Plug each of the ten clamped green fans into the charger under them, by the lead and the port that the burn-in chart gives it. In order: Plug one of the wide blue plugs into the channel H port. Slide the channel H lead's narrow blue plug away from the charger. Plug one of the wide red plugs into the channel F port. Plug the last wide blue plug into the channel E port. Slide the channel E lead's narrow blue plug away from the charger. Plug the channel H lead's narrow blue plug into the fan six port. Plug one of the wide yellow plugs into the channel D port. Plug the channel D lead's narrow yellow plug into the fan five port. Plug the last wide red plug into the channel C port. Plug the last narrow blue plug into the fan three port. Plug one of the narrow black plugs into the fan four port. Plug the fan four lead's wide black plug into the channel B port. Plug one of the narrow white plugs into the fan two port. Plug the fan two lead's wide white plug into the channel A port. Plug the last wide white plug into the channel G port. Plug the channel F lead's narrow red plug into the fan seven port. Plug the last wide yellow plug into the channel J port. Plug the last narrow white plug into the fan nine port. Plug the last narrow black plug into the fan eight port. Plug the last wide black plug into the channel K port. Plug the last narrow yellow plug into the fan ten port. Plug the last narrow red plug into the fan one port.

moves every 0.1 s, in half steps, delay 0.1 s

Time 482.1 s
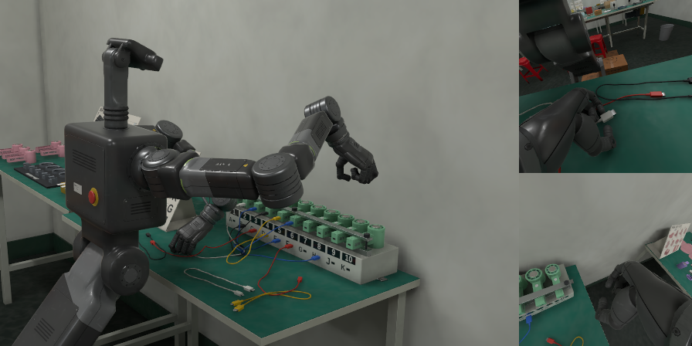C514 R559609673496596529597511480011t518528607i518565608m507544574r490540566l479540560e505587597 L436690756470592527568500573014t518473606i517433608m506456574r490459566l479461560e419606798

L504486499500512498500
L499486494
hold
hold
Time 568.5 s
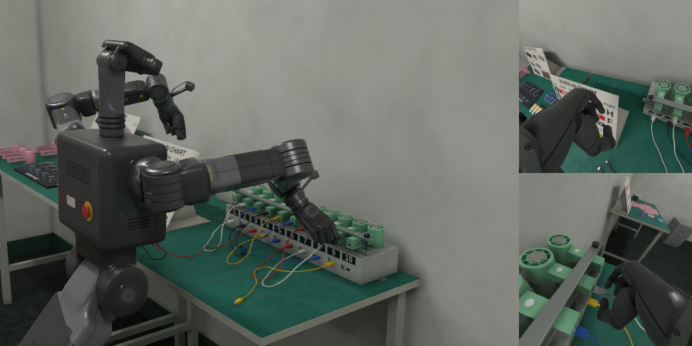C514 R547665710528594521562500421012t516527607i518565608m507544568r490542559l478540553e516589649 L433610810527596489494490401014t517473607i517433608m507457574r490460566l478460559e343580774

Rt501501500m500500505r500500504
Rr500501504l500500503
Rr500500502
Rr500500502l500500502
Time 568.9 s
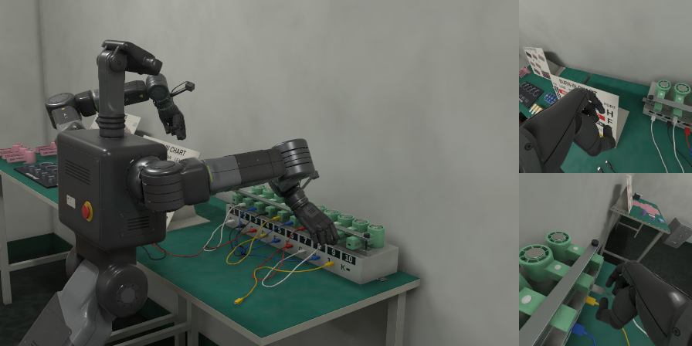C514 R546665710527594521562500422011t517529606i517566608m507543573r490541564l479539558e516589648 L433610810527596489494490401014t517473607i517433608m507457574r490460566l478460559e343580774

Rr500499501
Rr500499501
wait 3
R501500496
R503504496
hold
R503500496
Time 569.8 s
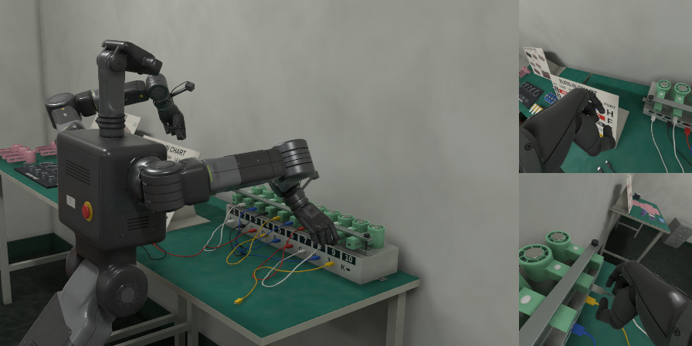C514 R547666710527594521562500422011t517529606i517566608m507543574r490540566l478539559e516589648 L433610810527596489494490401014t517473607i517433608m507457574r490460566l478460559e343580774

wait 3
Rt500503500i500497500
Rt501505500i501495500
hold
Ri500495500
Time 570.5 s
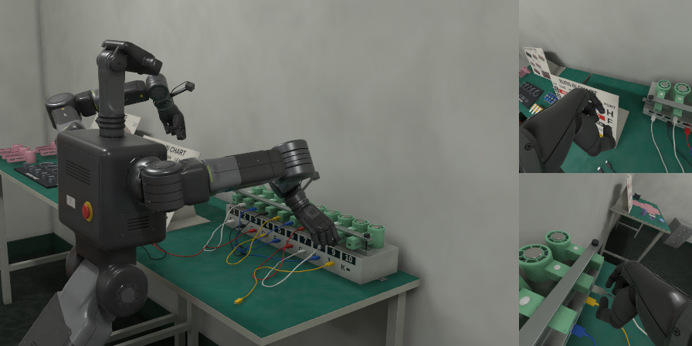C514 R547666710527594521562500422006t517532606i518563608m507543574r490540566l478539559e516590648 L433610810527596489494490401014t517473607i517433608m507457574r490460566l478460559e343580774

Ri500495500
Rt500501500i501495500
Rt500502500i501495500
Rt500503500i501495500
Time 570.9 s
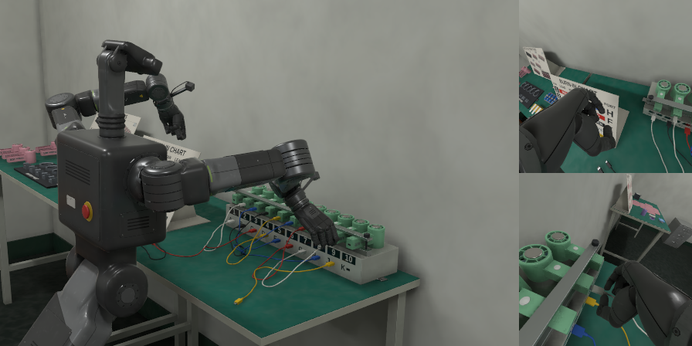C514 R547666710527594521562500422002t518534606i518558608m507543574r490540566l478539559e516590648 L433610810527596489494490401014t517473607i517433608m507457574r490460566l478460559e343580774

Rt500500499i500499499
Rt500502498i500497497m500500499r500500499l501500499
Rt501505496i501495496m500500497r500500497l501500497
Rt501506497i501494497
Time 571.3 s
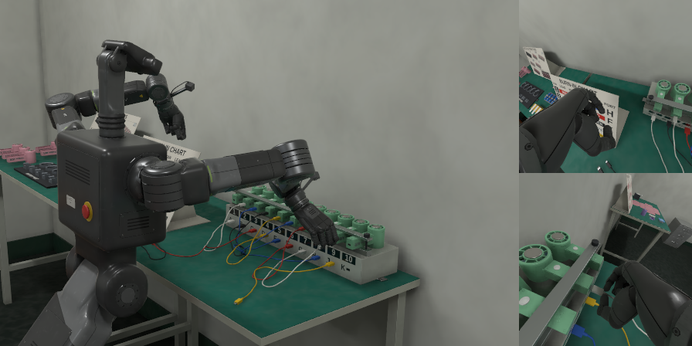C514 R547666710527594521562500422001t518534606i519556608m507543574r490540566l479539559e516590648 L433610810527596489494490401014t517473607i517433608m507457574r490460566l478460559e343580774

Rt501503498i501497498m500500497r500500497
Rm500500497r500500497l500500498
Rm500500497l500500498
Rm500500497r500500497l500501498
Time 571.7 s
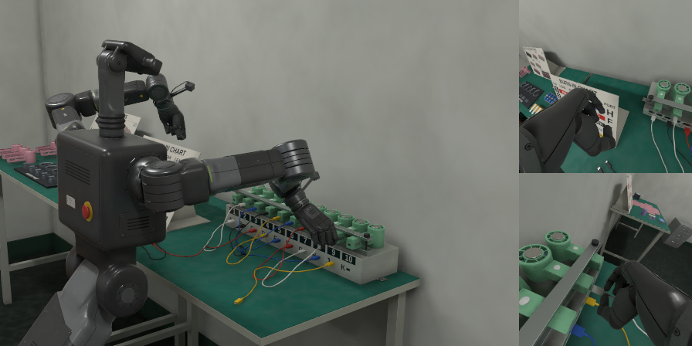C514 R547666710527594521562500422000t518534606i519556608m507543570r490540562l479539556e516590648 L433610810527596489494490401014t517473607i517433608m507457574r490460566l478460559e343580774

hold
Rm500500497r500501497l501501498
R498496498t501505498i501493497r500501498l500501498
R496494497t501509496i502490495m500501498
R496494497500502502500m500501498r500501499l500501499
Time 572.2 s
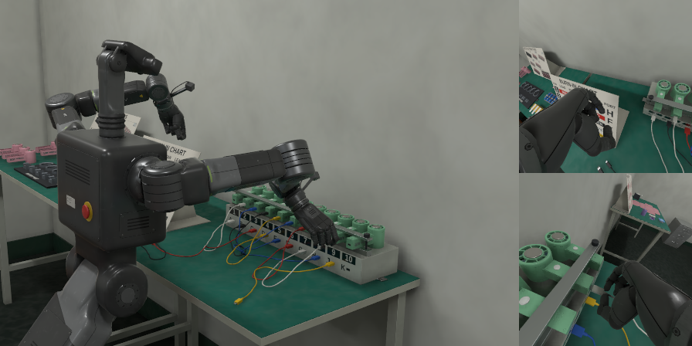C514 R547666710527594521562500422000t518535606i519556608m507544565r490540558l479541553e516590648 L433610810527596489494490401014t517473607i517433608m507457574r490460566l478460559e343580774

R498496500t501511495i502489494r500501499l500501499
R502498500500502500500i500488493
R503498505500504500500t501513494i498487492r499501499
R505498507500506500500t502516491i496486490m500501499
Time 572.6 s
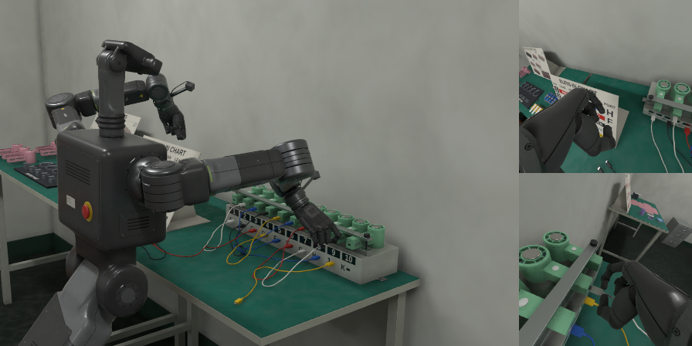C514 R547665709527594521561500421001t517534607i526556609m507545564r490541557l478542552e516589648 L433610809527596489494490401014t517473607i517433608m507457574r490460566l478460559e343580774

R505498505500508500500t504512493i500489493r500501499l500500499
R510496502500508498500t505515492i502488492r500501499
R512496502500508500500t505517490i503486490
R515496505500508500500t506519489i504484489
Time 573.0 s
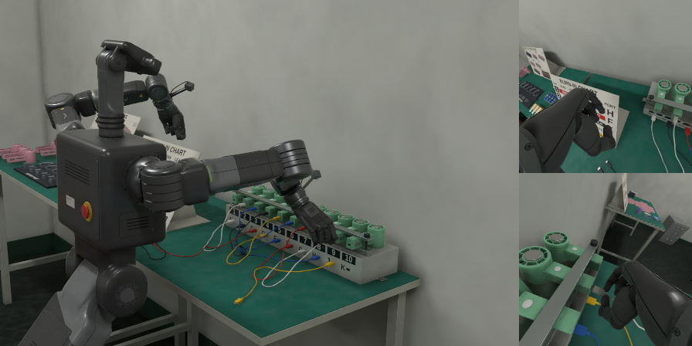C514 R547665711528594519557500418001t515534607i519555608m507545563r490543556l478542551e515591651 L433610810527596489494490401014t517473607i517433608m507457574r490460566l478460559e343580774

R515496505500508500500t506521486i504482487
R517498507502506498500t507523485i505480485
R515500505t507524484i505479484
R515502505
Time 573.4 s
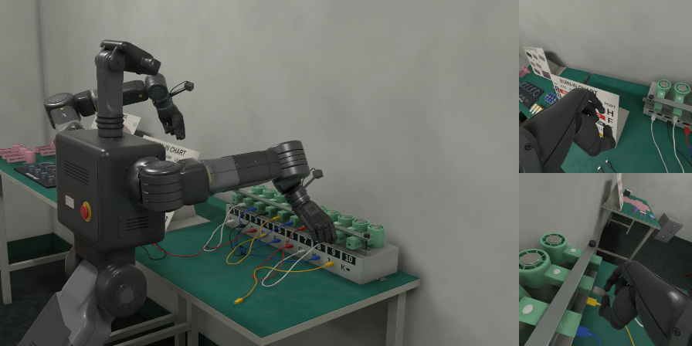C514 R547665711528594518554500416001t515534607i519556608m507545563r490543556l478542551e514591652 L432610809527596489494490401014t517473607i517433608m507457574r490460566l478460559e343580774

hold
hold
hold
R504498499t504513493i502488493
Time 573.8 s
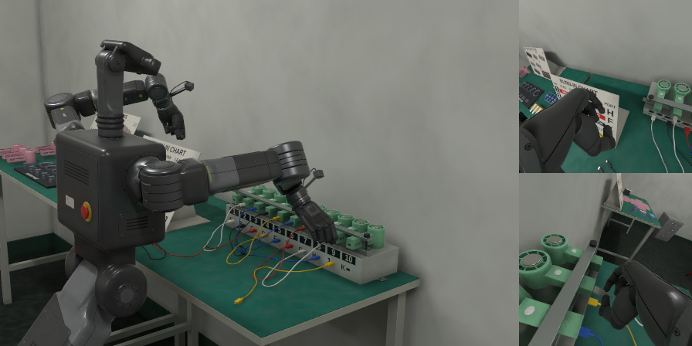C514 R548665711528594518554500416001t515534607i519556609m507545563r490543556l478542551e514591652 L433610809527596489494490401014t517473607i517433608m507457574r490460566l478460559e343580774

R499498496t500500499i500499500
R498498498500500502500t499499500i499501500
R498500498t499498500i497502500
R497500495500494500500t500497500i499503500
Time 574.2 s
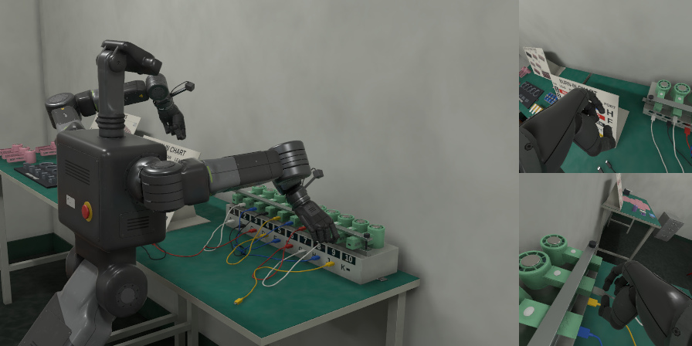C514 R548665711528594518553500415002t515534607i520556609m507545563r490543556l478542551e515591652 L433610810527596489494490401014t517473607i517433608m507457574r490460566l478460559e343580774

R493500493500488500500t500496501i499503500
R494498491500486500500t501493501i499509499m500499504r500500503l500498503
R494498491500486500500t502497500i499507499m500498507r500499504l500499503
Rm500498507r500498507l501498506
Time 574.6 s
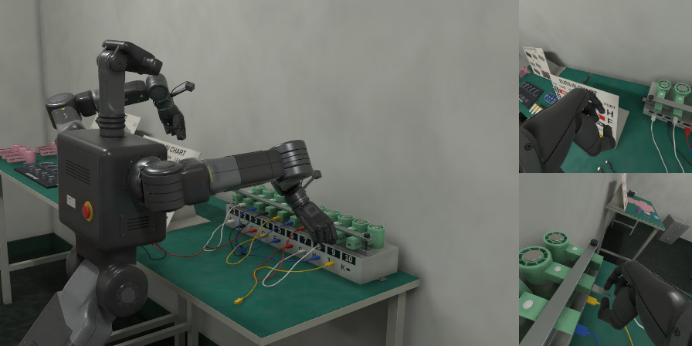C514 R547665711527594520558500419009t515529608i518561609m507545563r490543556l478542551e516590650 L433610810527596489494490401014t517473607i517433608m507457574r490460566l478460559e343580774

Rt502501499m499499507l501500504
Rt501501499r500501504l500500503
Rm500500503r500500502l500500502
Rm500500502r500500502
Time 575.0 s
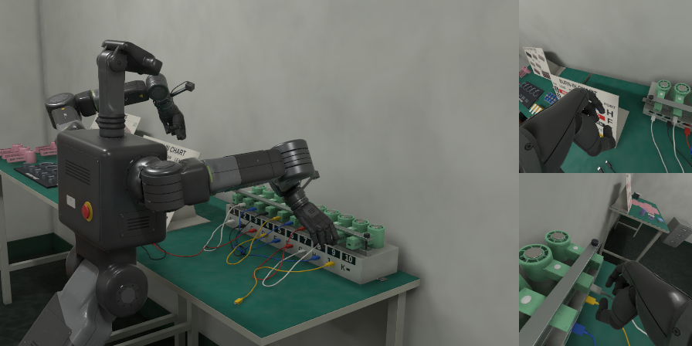C514 R546665710526594521561500421011t517528607i517566608m506543572r490541563l478540557e516589649 L433610810527596489494490401014t517473607i517433608m507457574r490460566l478460559e343580774

R500498498
R504500501500498498500l501500501
R504500503r500499501
hold
Rl500499501
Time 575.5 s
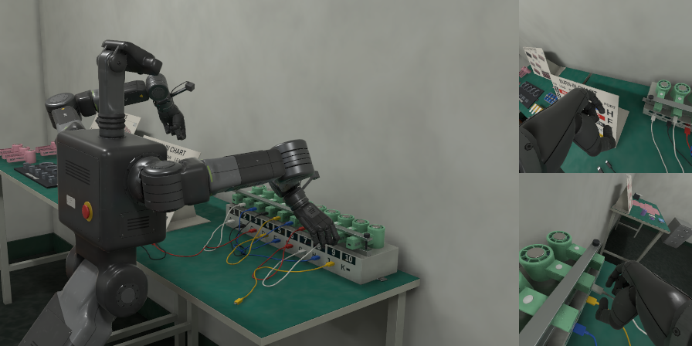C514 R547666711527594521562500422011t517528606i517566608m506543574r490541565l479540559e516590649 L433610810527596489494490401014t517473607i517433608m507457574r490460566l478460559e343580774

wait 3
R500498498t500503500i500497500
Rt501505500i501495500
Ri501495500
Rt500503500i500495500
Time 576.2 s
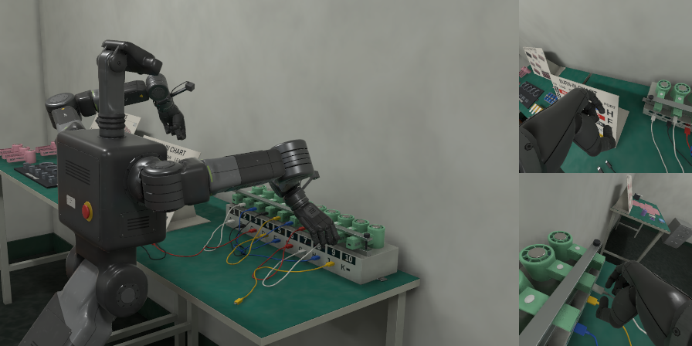C514 R547666711527594521562500422005t518532606i518562608m506543574r490540566l478539559e516590649 L433610810527596489494490401014t517473607i517433608m507457574r490460566l478460559e343580774

Ri500495500
Rt500501500i501495500
Rt500502500i501494500
Rt500503500i501494500
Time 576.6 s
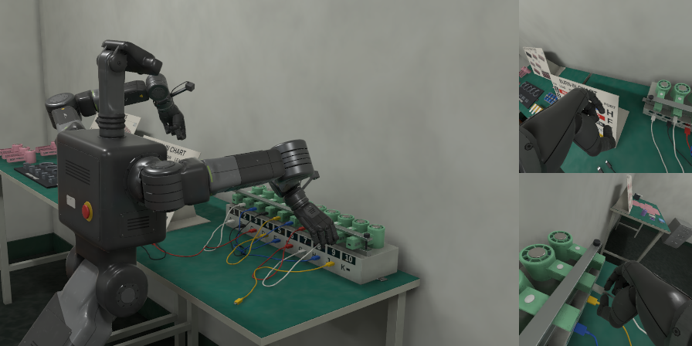C514 R547666711527594521562500422001t517534606i519557608m506543574r490540566l478539559e516590649 L433610810527596489494490401014t517473607i517433608m507457574r490460566l478460559e343580774

Rt500503500i500500499
Rt500501499i500497498
Rt501504496i501494495m500500498r500500498l500500498
Rt501507495i502490494m500500497r500500497l501500497
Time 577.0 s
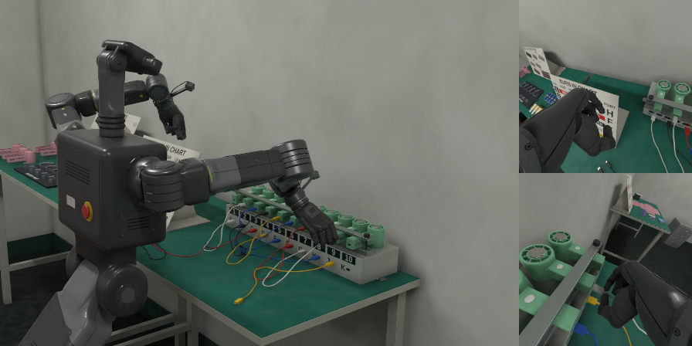C514 R547666711527594521562500422000t517535607i518557609m506543574r490540566l478539559e516590649 L433610810527596489494490401014t517473607i517433608m507457574r490460566l478460559e343580774

Rt501508495i502490494m500500497
Rt501509496m500500497r500500497l501501497
Rm500500497r500500497
Rm500500497l501501498
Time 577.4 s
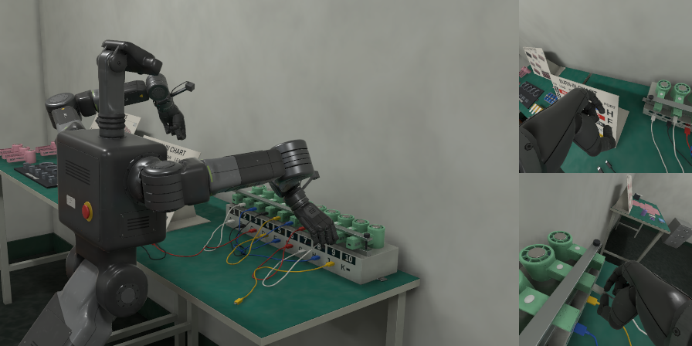C514 R547666711527594521562500422000t518535606i519556608m506543570r490540562l479540556e516590649 L433610810527596489494490401014t517473607i517433608m507457574r490460566l478460559e343580774

Rt501509495m500500497r500500497l500500498
hold
R501498496t501515492i503485491m500500497r500501497l500500498
R499496494500502500500t503522486i505479485l500501498
R500496492i505478484m500501497
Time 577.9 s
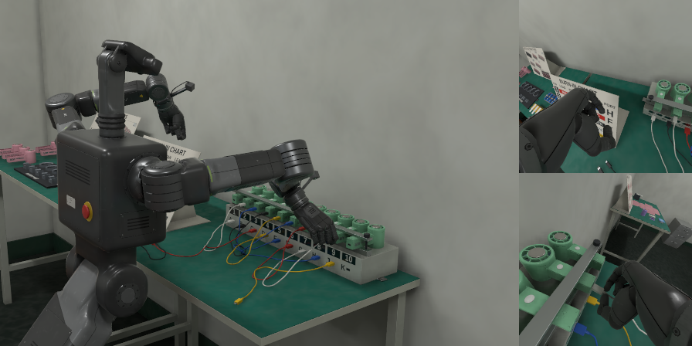C514 R547666711527594521562500422000t518535606i519556608m506543567r490540559l479540553e516590649 L433610810527596489494490401014t517473607i517433608m507457574r490460566l478460559e343580774

R501496494t503523485r500501499
R503498494500502500500i505478482l500501499
R504498499500504500500m500501499r499501499
R504498501500506500500
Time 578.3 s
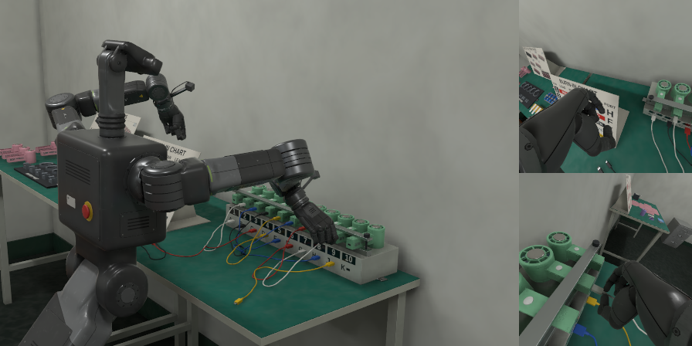C514 R547665710527594521561500421000t517535607i518555609m506544564r490541557l478541552e516590649 L433610810527596489494490401014t517473607i517433608m507457574r490460566l478460559e343580774

R506498503500508500500
R507496504502508500500r500502499
R509496506502508500500
R509496506500508498500
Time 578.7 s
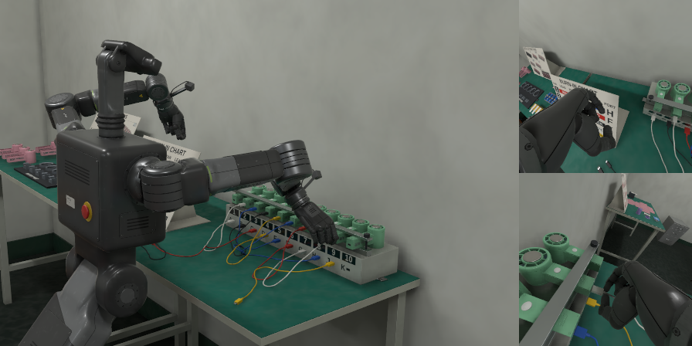C514 R548665710528594519557500418000t516535606i518556610m506545563r490542556l478542551e515590651 L433610809527596489494490401014t517473607i517433608m507457574r490460566l478460559e343580774

R511496508500508498500
hold
R513498509502502500500
R513500507
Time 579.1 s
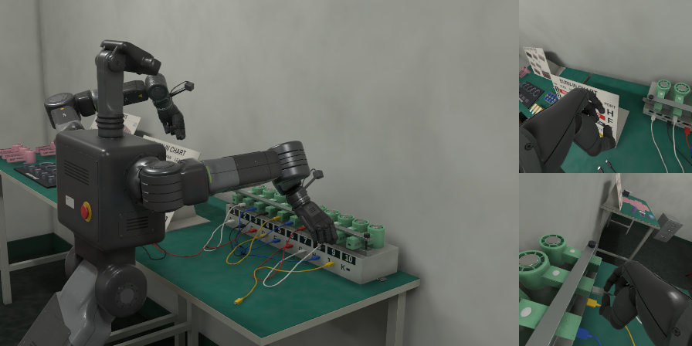C514 R548665710529594518553499415000t515536606i518556610m506545563r490543556l478542551e514591652 L433610809527596489494490401014t517473607i517433608m507457574r490460566l478460559e343580774

hold
R511498506
hold
hold
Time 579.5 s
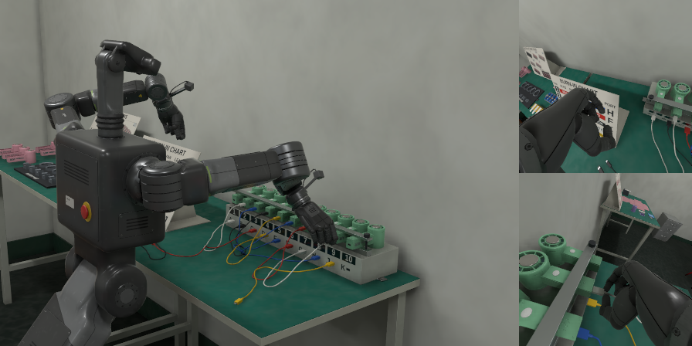C514 R548665711529594518553500415000t514535606i518556610m506545563r490543556l478542551e514592652 L432610809527596489494490401014t517473607i517433608m507457574r490460566l478460559e343580774

R504498501t504512494i503487492
R499498496500500500500t499500500i500499500
R497498495t500499500i500501500
Rt500498500i500502500
R497498495500494500500t500497500i500503500
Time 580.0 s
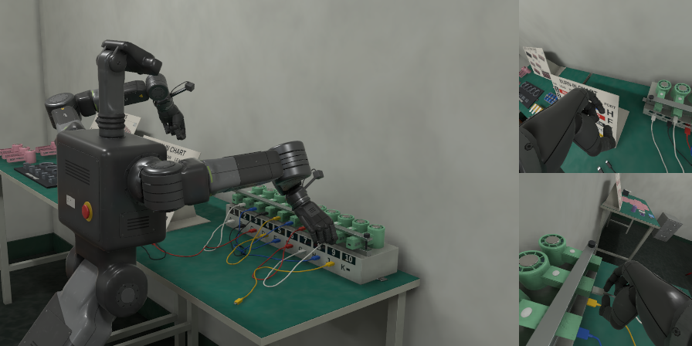C514 R548665711529594518553500415001t514535606i518556610m506545563r490543556l478542551e515591652 L433610810527596489494490401014t517473607i517433608m507457574r490460566l478460559e343580774

R495498495500488500500t500497500i500504500
R493498495500484500500t501493500i499509499m500499504r500498503l500499503
R493498496502484500500t502495500m500500506r500499503
Rt502497500i499505499m500500506r500498506l501498506
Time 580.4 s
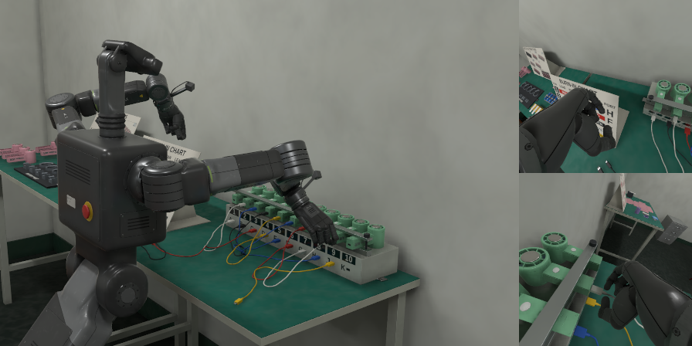C514 R547665710528594519558500419007t514531606i518561609m506545564r490543556l478541551e516590650 L433610810527596489494490401014t517473607i517433608m507457574r490460566l478460559e343580774

Rt502500500i500501499m500500506r500499504
Rm500499505l500500503
Rm500499504r500500502l500500502
Rr500500502l500500502
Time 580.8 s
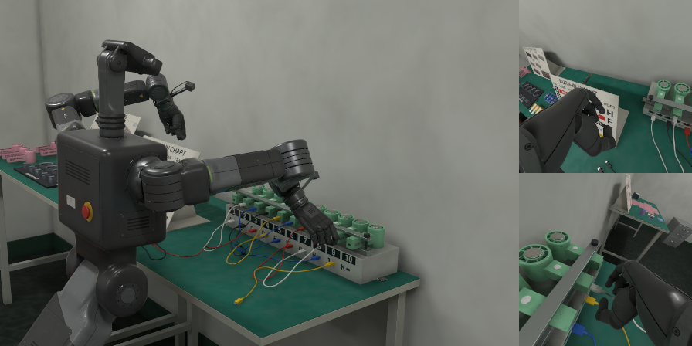C514 R546665710527594521561500421012t517528606i518566608m506544572r490541562l479540557e516590649 L433610810527596489494490401014t517473607i517433608m507457574r490460566l478460559e343580774

R495488493r500500502
R488472487m500500501r500500502
R481460482
R474460477
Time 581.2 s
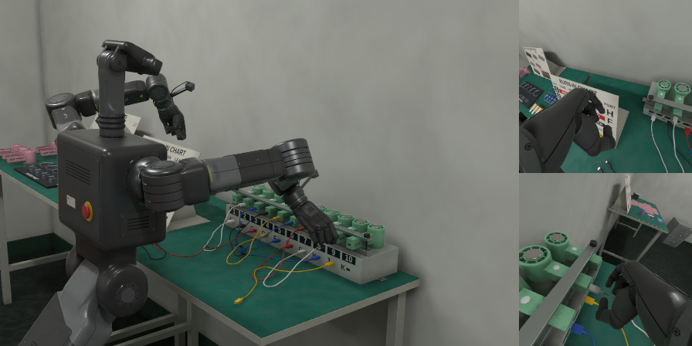C514 R545663709527594521561500421011t517528606i518566608m506543574r490541564l478540559e516588648 L433610810527596489494490401014t517473607i517433608m507457574r490460566l478460559e343580774

R478470479r500499501
R486484487
hold
hold
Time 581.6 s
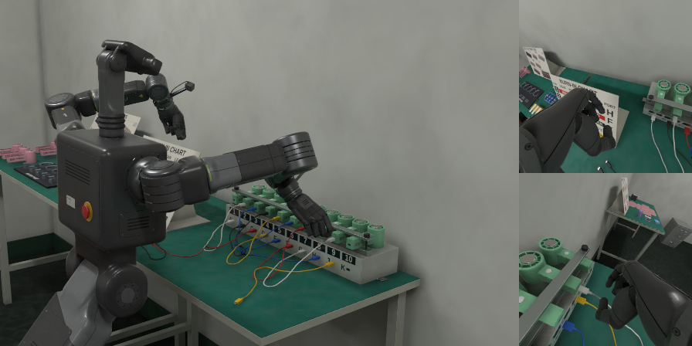C514 R541658706527594521561500421011t517528606i518566608m506543574r490540566l478540559e517584644 L433610810527596489494490401014t517473607i517433608m507457574r490460566l478460559e343580774

hold
hold
B498506504
B493515511
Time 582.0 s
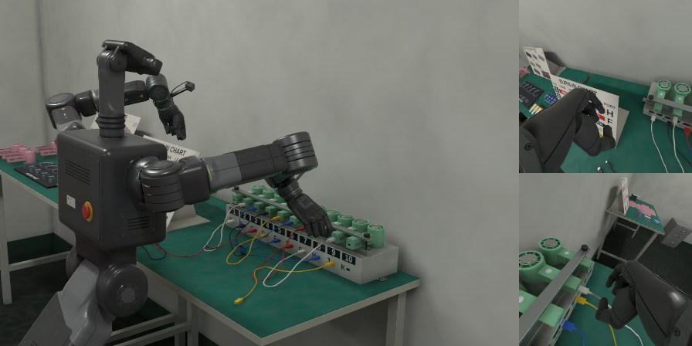C514 R542658706527594521561500421011t517528606i518566608m506543574r490540566l478540559e517584644 L433610810527596489494490401014t517473607i517433608m507457574r490460566l478460559e343580774

B488527519
B484537525
B480546531
B477552536
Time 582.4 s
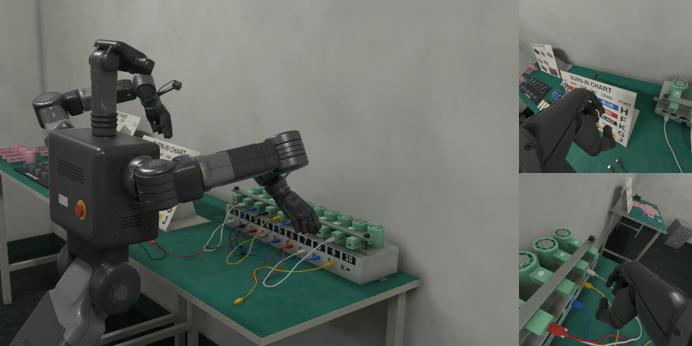C514 R530658717525594523565501424011t517528606i518566608m506543574r490540566l478540559e508584655 L417609815527596490499490400014t517473607i517433608m507457574r490460566l478460559e327580776

B475556539
B474557539
B475555538
B477551535
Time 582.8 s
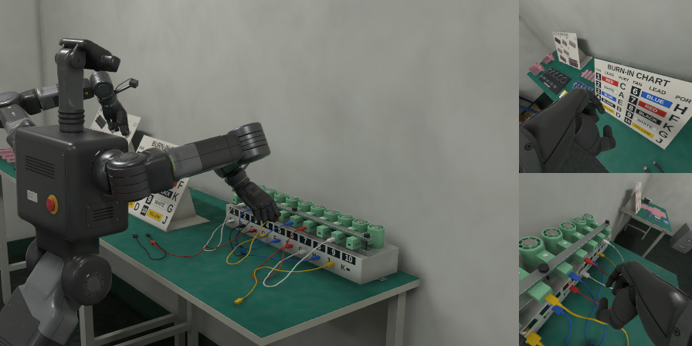C514 R500658742523594525573500431011t517528606i518566608m506543574r490540566l478540559e486584677 L377610827529596493510490401014t517473607i517433608m507457574r490460566l478460559e293580778

B480546532
B484537526
B488527519
R507500495500500500500 B493517512
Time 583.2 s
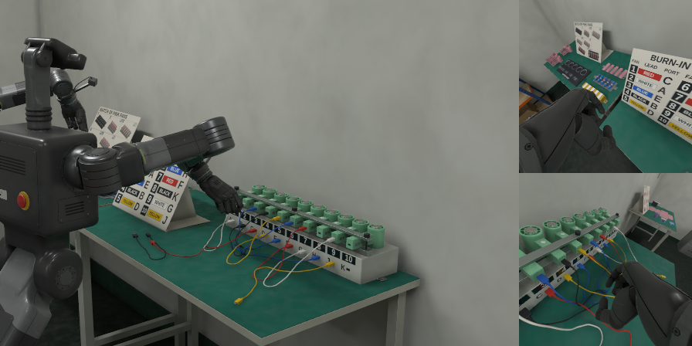C514 R472657760521594527579500438011t517528606i518566608m506543574r490540566l478540559e465584694 L342610834530595496519490402014t517473607i517433608m507457574r490460566l478460559e264579777

hold
hold
hold
hold
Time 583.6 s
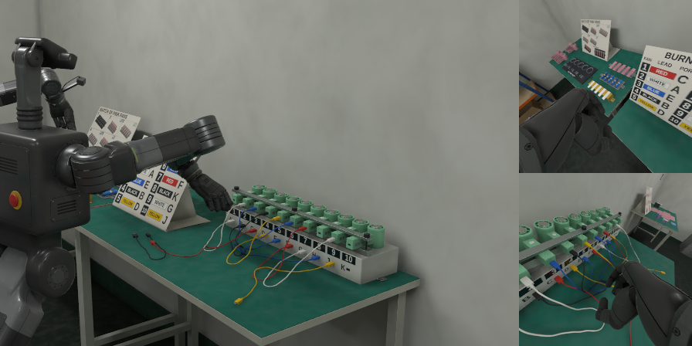C514 R467658763521594527580500440011t517528606i518566608m506543574r490540566l478540559e460584697 L335610834529596496521490403014t517473607i517433608m507457574r490460566l478460559e258579776

hold
hold
hold
hold
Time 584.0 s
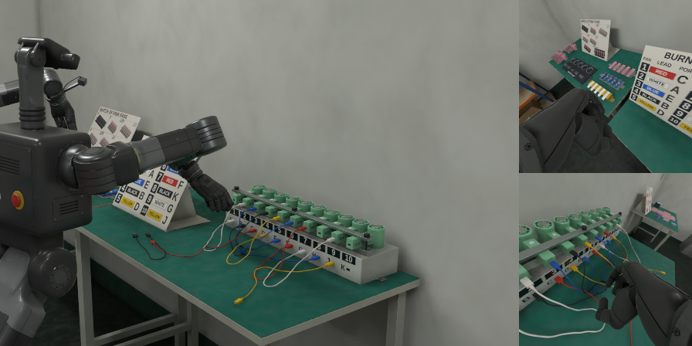C514 R467658763521594527580500440011t517528606i518566608m506543574r490540566l478540559e460584698 L335610835529596496521490403014t517473607i517433608m507457574r490460566l478460559e257580776

hold
hold
hold
R480498506500490500500
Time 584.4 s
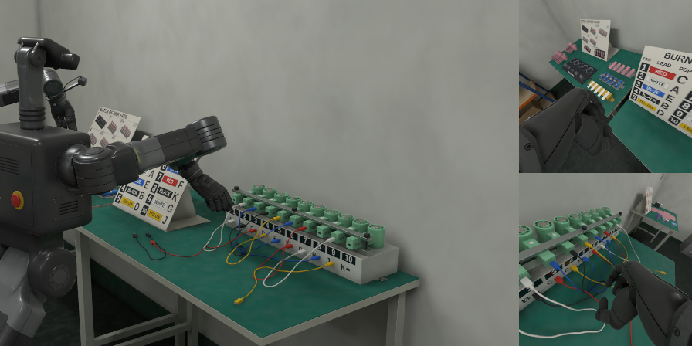C514 R467658763521594527580500440011t517528606i518566608m506543574r490540566l478540559e460584697 L335610835529596496521490403014t517473607i517433608m507457574r490460566l478460559e257580776

R458498514502478498500
R429498527502464498500
R412498534502456498500
R400498542504450499500
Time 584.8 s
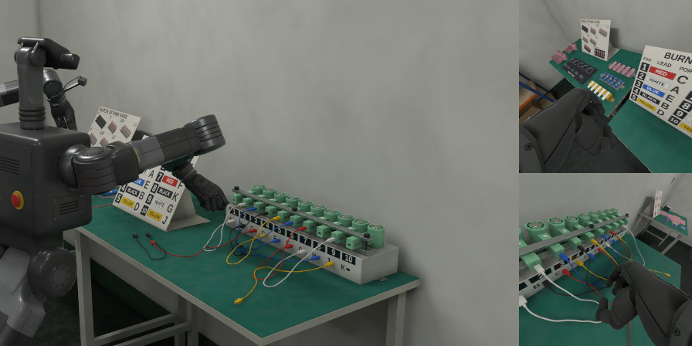C514 R460658766518594530587499450011t517528606i518566608m506543574r490540566l478540559e459583699 L335610835529596496521490403014t517473607i517433608m507457574r490460566l478460559e257580776

R400498542504448499500
R400498542504446501500
R401498540504446501500
R401500540504448501500
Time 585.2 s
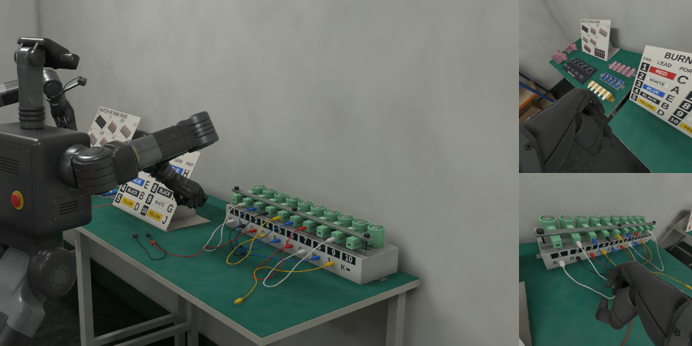C514 R440658775507593536598499483011t517528606i518566608m506543574r490540566l478540559e454582704 L335610835529596496521490403014t517473607i517433608m507457574r490460566l478460559e257580776

R400502542504448501500
R400510542504448501500
R407524539504452501500
R420550531504460503500
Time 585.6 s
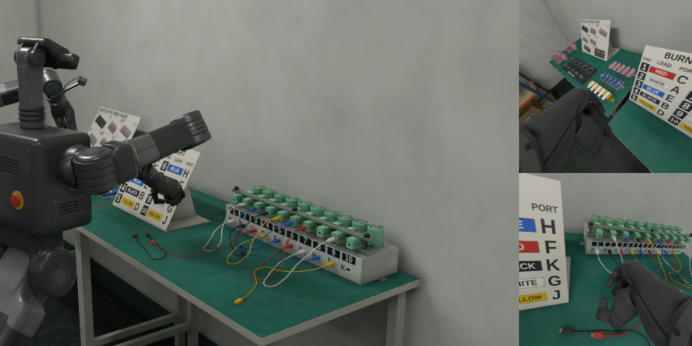C514 R420659783494592538598500517011t517528606i518566608m506543574r490540566l478540559e448582709 L335610835529596496521490403014t517473607i517433608m507457574r490460566l478460559e257580776

R440570523504468503500
R465580513502480500500
R480576506502488500500
R491560502
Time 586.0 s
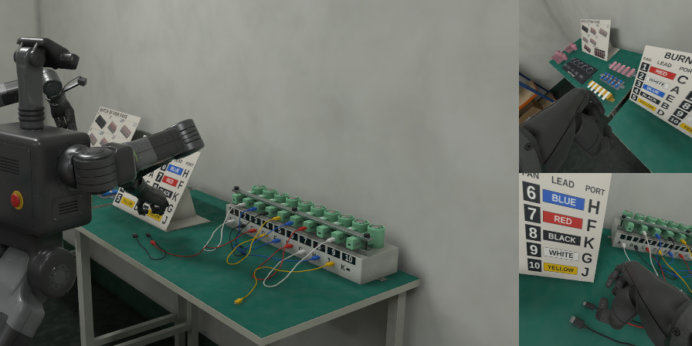C514 R407671789484592537592500539011t517528606i518566608m506543574r490540566l478540559e443591714 L335610835529596496521490403014t517473607i517433608m507457574r490460566l478460559e257580776

R496540499
R500520498
Re502514498
hold
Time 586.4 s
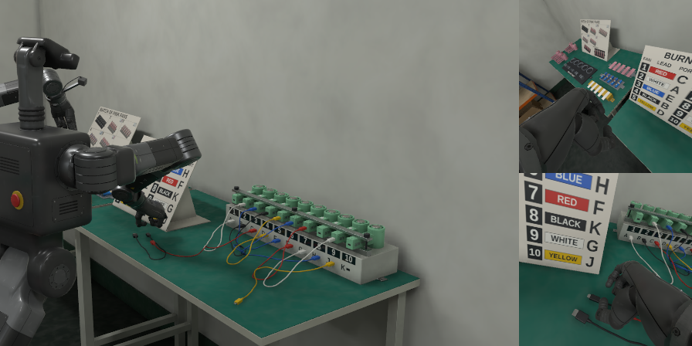C514 R406680789483591537591500541011t517528606i518566608m506543574r490540566l478540559e441597716 L335610835529596496521490403014t517473607i517433608m507457574r490460566l478460559e257580776

hold
hold
hold
R499510496
R498524498
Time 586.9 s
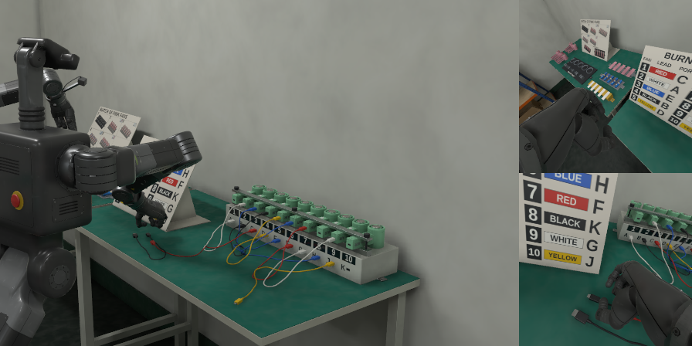C514 R406680789483591537591500541011t517528606i518566608m506543574r490540566l478540559e442598715 L335610835529596496521490403014t517473607i517433608m507457574r490460566l478460559e257580776

R496536497e494540501
R498538498e496550497
R499534496500502500500e497546495
R500526498
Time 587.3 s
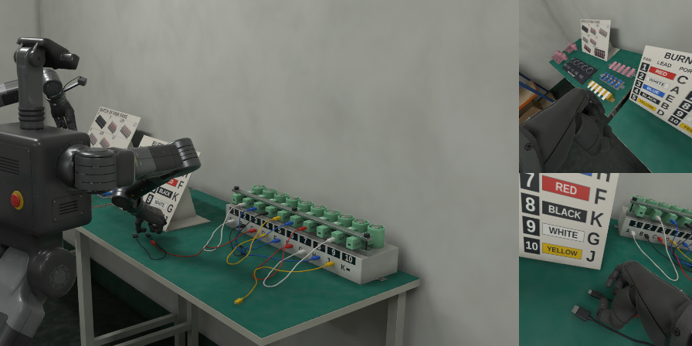C514 R405686789483591537591500541011t517528606i518566608m506543574r490540566l478540559e441604715 L335610835529596496521490403014t517473607i517433608m507457574r490460566l478460559e257580776

R497514504
R494508509e492522500
R494504509e496526497
R497504504e499524496
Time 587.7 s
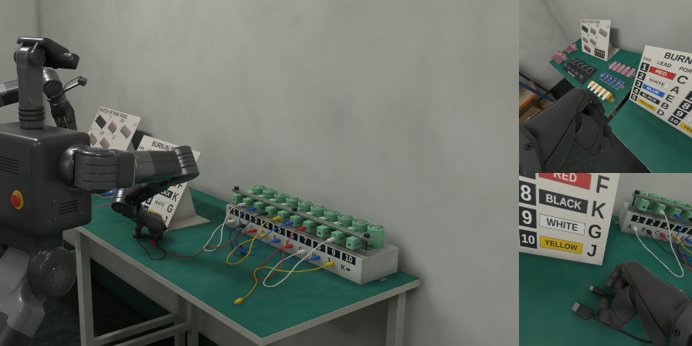C514 R405691790484591537591500540011t517528606i518566608m506543574r490540566l478540559e440609715 L335610835529596496521490403014t517473607i517433608m507457574r490460566l478460559e257579776

Re500514498
hold
hold
hold
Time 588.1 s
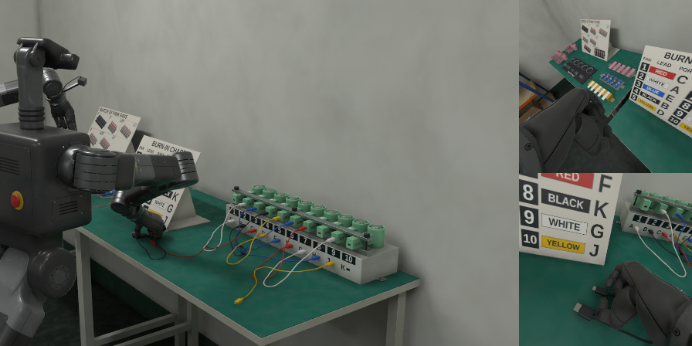C514 R404691791484591537591500541011t517528606i518566608m506543574r490540566l478540559e440612714 L335610834529596496521490403014t517473607i517433608m507457574r490460566l478460559e258580776

hold
Rt500505500i500495500
hold
Ri500495500
Ri501495500
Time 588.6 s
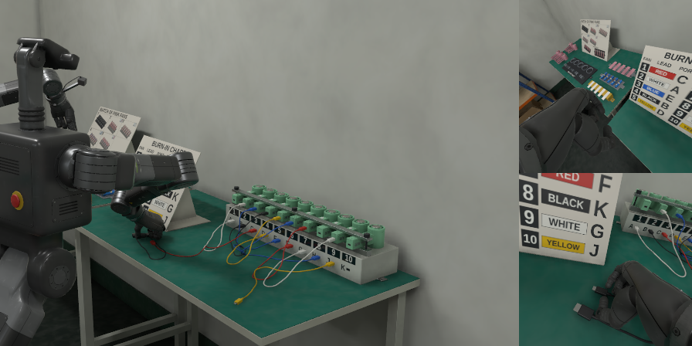C514 R404691791484591537591500540005t518532606i518562608m506543574r490540566l478540559e440612714 L335610835529596496521490403014t517473607i517433608m507457574r490460566l478460559e258580776

Ri501495500
Rt500501500i501495500
Rt500499500i500499500
Rt500502499i500497498m500500498r500500499l501500499
